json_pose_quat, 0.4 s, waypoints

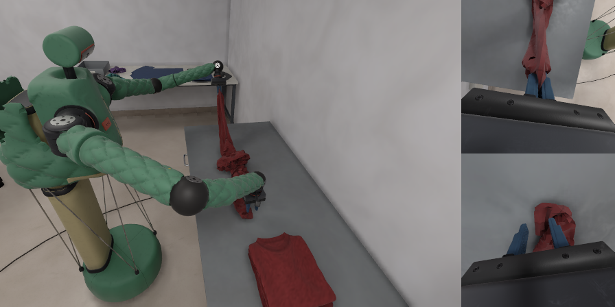R 832 -302 851, 0 1 -100, -100 -8 0, 40. L 809 613 1130, 0 -47 -88, -100 0 0, 3. Base. Camera 488 -1086 1814, 20 79 -58, 98 -21 5
{"right": {"position": [0.832, -0.302, 0.851], "rotation": [0.002, -0.734, 0.679, 0.002], "gripper": 0.040}, "left": {"position": [0.809, 0.613, 1.130], "rotation": [0.173, 0.686, -0.686, 0.173], "gripper": 0.003}, "base": [0.000, 0.000, 0.000]}

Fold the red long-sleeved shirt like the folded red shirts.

{"right": {"position": [0.832, -0.303, 0.847], "rotation": [0.003, -0.734, 0.679, 0.001]}, "left": {"position": [0.808, 0.613, 1.131], "rotation": [0.174, 0.685, -0.686, 0.174], "gripper": 0.004}}
